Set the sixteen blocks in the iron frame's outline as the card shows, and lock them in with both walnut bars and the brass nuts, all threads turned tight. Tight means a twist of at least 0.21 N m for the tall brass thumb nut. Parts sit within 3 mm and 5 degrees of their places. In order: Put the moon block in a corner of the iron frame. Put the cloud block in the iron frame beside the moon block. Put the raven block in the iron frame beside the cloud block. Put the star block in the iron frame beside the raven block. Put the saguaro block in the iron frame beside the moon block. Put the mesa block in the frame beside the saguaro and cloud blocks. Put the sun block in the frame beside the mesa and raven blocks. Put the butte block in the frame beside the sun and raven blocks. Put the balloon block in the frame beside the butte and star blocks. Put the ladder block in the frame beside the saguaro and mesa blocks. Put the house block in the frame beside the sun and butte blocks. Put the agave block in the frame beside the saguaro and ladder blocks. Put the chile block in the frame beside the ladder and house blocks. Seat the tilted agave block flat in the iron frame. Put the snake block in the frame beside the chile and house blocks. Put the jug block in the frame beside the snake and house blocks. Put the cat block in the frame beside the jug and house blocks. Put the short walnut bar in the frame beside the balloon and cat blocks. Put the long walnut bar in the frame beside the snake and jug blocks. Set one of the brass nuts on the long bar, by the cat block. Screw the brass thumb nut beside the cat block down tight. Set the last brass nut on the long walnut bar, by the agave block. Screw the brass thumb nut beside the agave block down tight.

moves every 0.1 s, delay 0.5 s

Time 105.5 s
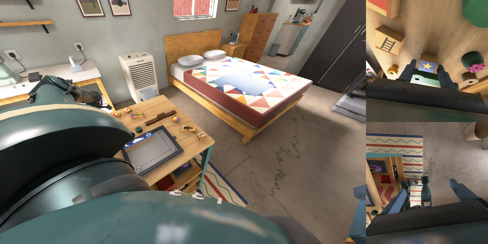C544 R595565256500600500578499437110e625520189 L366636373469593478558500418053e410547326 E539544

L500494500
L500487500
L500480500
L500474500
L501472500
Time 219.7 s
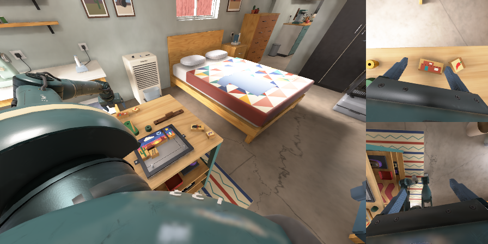C544 R595566256500600500578499437110e625521189 L390625410485591538593500537094e404543321 E539544

L500524500
L500523500
L500518500
L500511500
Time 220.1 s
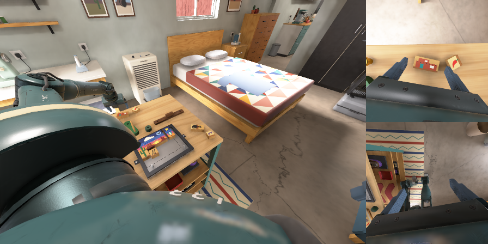C544 R595566256500600500578499437110e625521189 L394626410485591538593500537094e405543322 E539544

L500505500
hold
hold
L500500500
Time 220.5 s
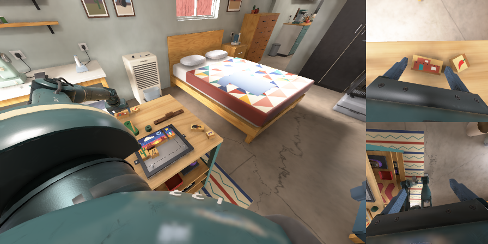C544 R595566256500600500578499437110e625521189 L395636410485591538593500537094e408548325 E539544

hold
hold
hold
L501500500
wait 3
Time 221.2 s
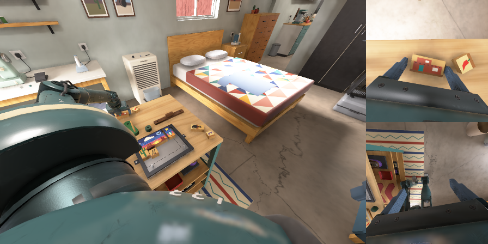C544 R595566256500600500578499437110e625521189 L394639410485591538593500537094e410550325 E539544

L500500500500500500475
hold
hold
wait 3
L500497500
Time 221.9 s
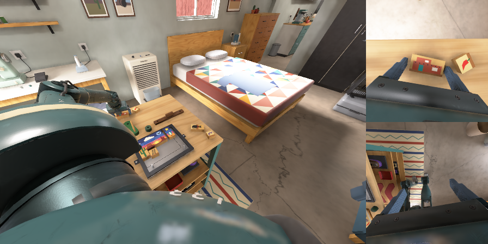C544 R595566256500600500578499437110e625521189 L395639410485591538593500537093e410550325 E539544

L500493500
L500485500
L500477500
L501473500
L503472499
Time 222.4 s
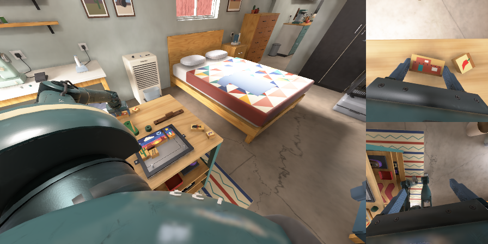C544 R595566256500600500578499437110e625521189 L395639410485591538593500537079e410550325 E539544

L511475497
L522482494500499500500
L536490490500498500500
L549496485499497500500
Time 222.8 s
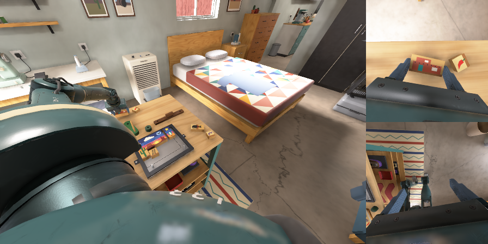C544 R595566256500600500578499437110e625521189 L395634410485591538593500537079e407546324 E539544

L558499480499496500500
L561500476500496499500
L561501472500496499500
L559502468499495500500
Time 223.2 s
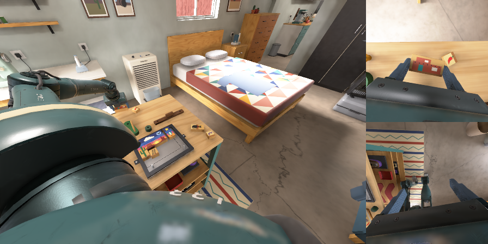C544 R595566256500600500578499437110e625521189 L400623409485591538593500537079e403541320 E539544

L557501464499495500500
L554501461499496499500
L551501458500496499500
L549502455500495500500
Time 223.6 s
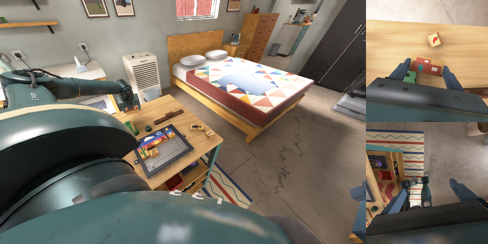C544 R595566256500600499578499437110e625521189 L422621401483591537591500542079e402540319 E539544

L545502451499495500500
L542502448499495500500e517510514
L536502448500495500500e519510514
L531502450500495500500e521514513
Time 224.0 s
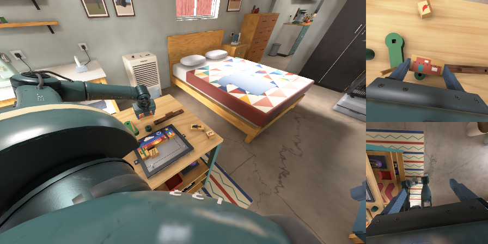C544 R595566256500600499578499437110e625521189 L444622389480591536588500547079e405542322 E539544

L523505456499496500500
L516506468499497500500
L509507481
L504506491
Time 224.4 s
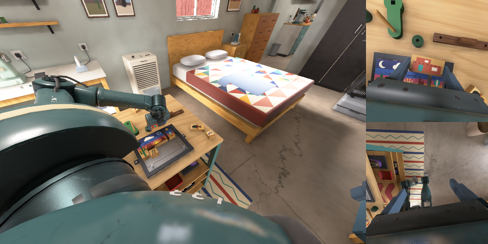C544 R595566256500600499578499437110e625521189 L464622369479591534585500553079e411547327 E539544

hold
L500501501
hold
hold
